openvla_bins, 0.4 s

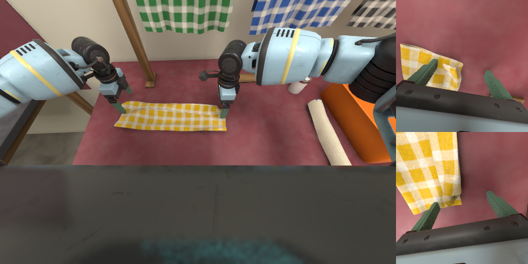R 101 -116 562, 0 45 89, -2 -89 45, 102. L -314 -137 575, 0 46 89, -1 -89 46, 101. Base. Head 0 63. Camera 1276, 0 -45 -89

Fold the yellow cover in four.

128 130 133 128 128 128 237 128 131 133 128 128 128 234 128 128 128 128 128
